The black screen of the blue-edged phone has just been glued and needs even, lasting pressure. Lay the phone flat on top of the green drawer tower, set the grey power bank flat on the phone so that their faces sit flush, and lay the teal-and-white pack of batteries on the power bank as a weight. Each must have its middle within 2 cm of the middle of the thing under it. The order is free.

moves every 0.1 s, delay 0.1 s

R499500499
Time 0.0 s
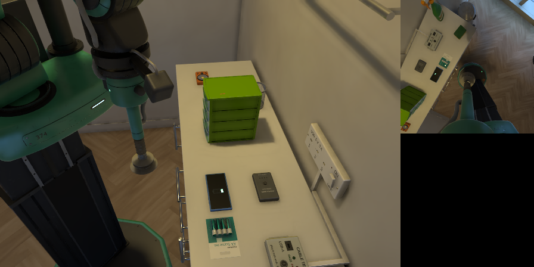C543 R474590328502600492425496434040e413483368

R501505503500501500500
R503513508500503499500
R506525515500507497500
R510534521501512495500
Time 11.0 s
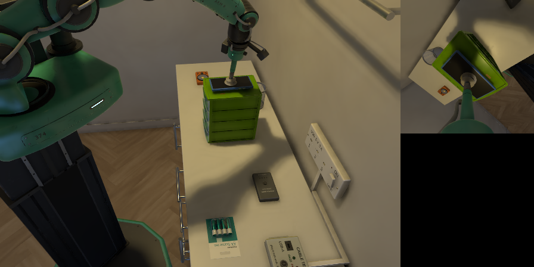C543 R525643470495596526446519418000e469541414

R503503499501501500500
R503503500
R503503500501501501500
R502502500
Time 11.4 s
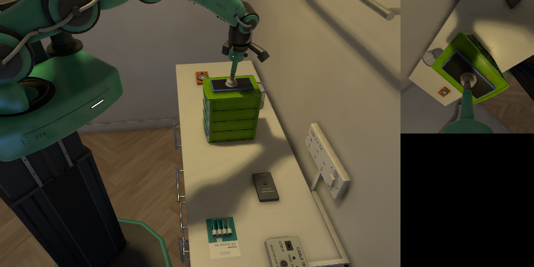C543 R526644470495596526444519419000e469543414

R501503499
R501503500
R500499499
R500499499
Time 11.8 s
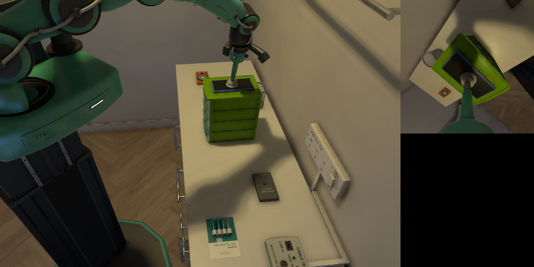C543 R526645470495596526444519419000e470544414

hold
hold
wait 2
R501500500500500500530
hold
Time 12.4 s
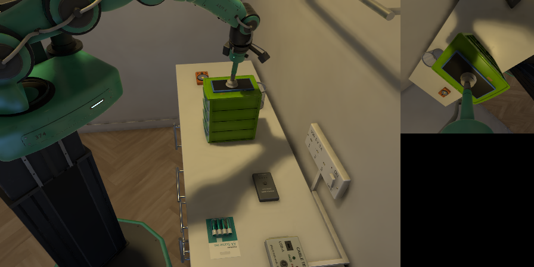C543 R526645470495596526444519419000e470544414

hold
hold
hold
R498494494
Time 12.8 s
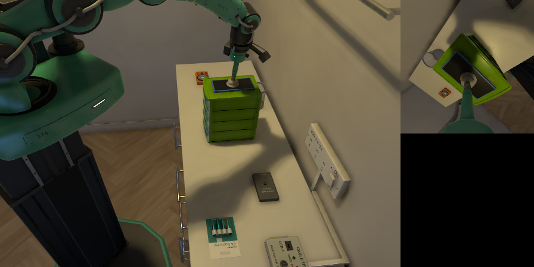C543 R527645471495596526444519419040e469543414

R498489491
R501484484501501497500
R505480476501503493500
R507484468501505488500
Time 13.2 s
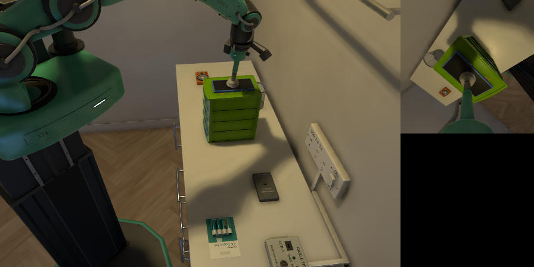C543 R527641466498596527444521420040e468533410

R507493465500505484500
R507502464499505482500
R509507464499505481500
R509514462498507481500
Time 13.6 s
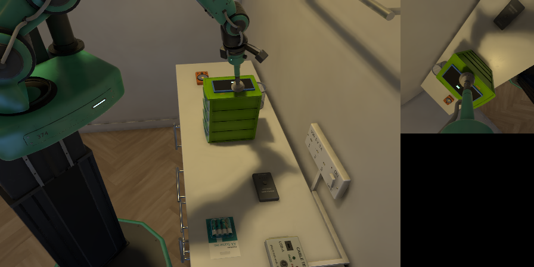C543 R531639452522594527444534424040e463521404

R510519460498509483500
R509519466500510488500
R507515475502509493500
R505511480503507497500
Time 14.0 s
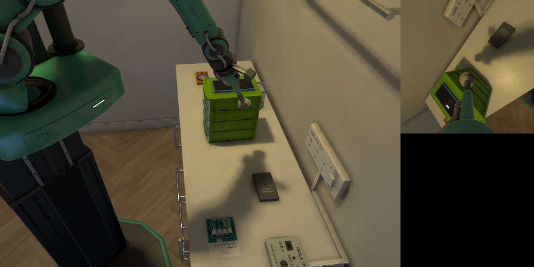C543 R535646438543587522443545431040e463523402

R502511481503506498500
R503511481503506498500
R504516477503509501500
R508523469503513505500
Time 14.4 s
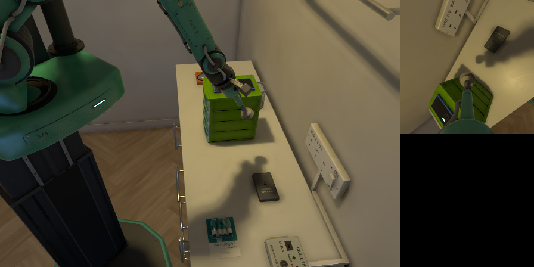C543 R537651431548585520438549439040e464527399

R510529464502515509500
R510531462501516512500
R510531462500517511500
R509533461498518509500
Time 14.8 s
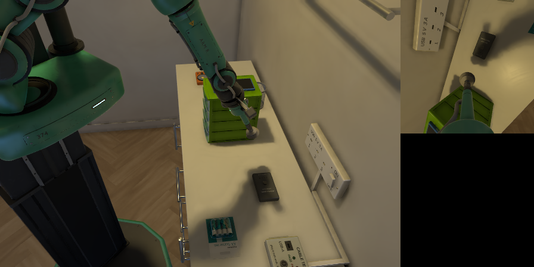C543 R542663417539591513420541455040e472538394

R509533462497518508500
R509532464496517508500
R509530467495514509500
R508527470495511509500
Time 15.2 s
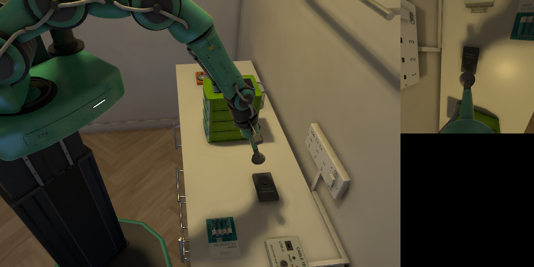C543 R546677402529596500407528475040e477553390

R506521476496509507500
R503514482497506504500
R502507489499503502500
Re498511498
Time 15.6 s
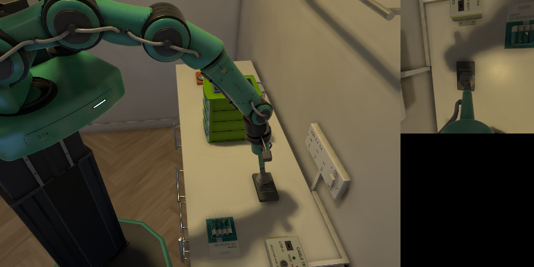C543 R549685393519598492403518485040e480563387

hold
R498499500
hold
R500503499
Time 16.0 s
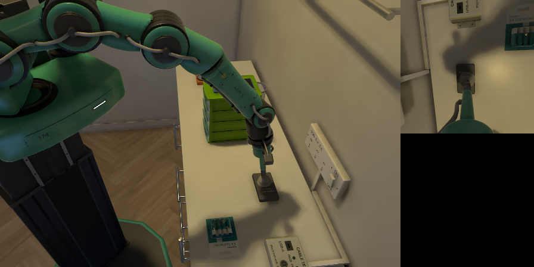C543 R549686392519598492403518485040e479564387

R502508499
R504514498500501500500
R505517497
R505518496500501499500
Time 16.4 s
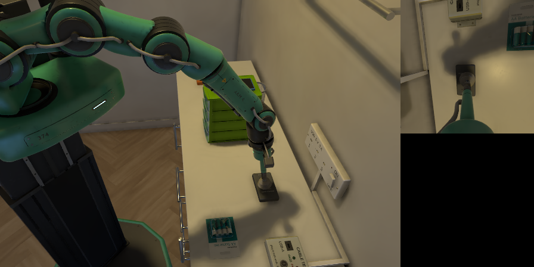C543 R551690392518598492403517486040e479572386

R504515496
R504511497
R504508498
R503506498
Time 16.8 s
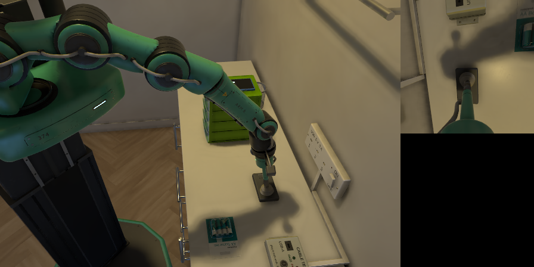C543 R553696390519598492403518486040e479580386

R502506498
R501504499
R500502499
hold
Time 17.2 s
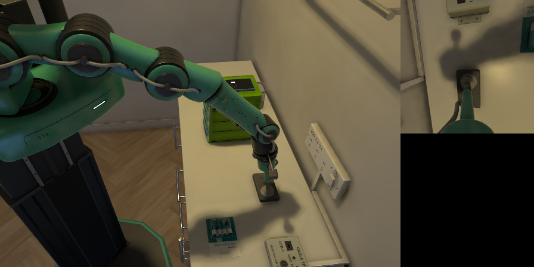C543 R555698390519598492403518486040e479583385

hold
R498500500500501500460
hold
hold
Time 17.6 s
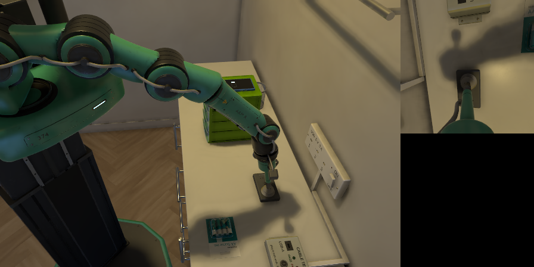C543 R555698390519598492402518487040e479584385

hold
hold
hold
hold
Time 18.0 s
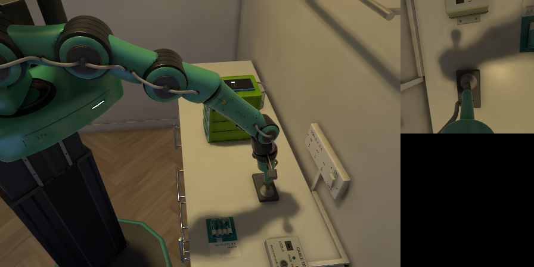C543 R554698390519598492402518487000e478584385

hold
R501500499
hold
hold
R501493499
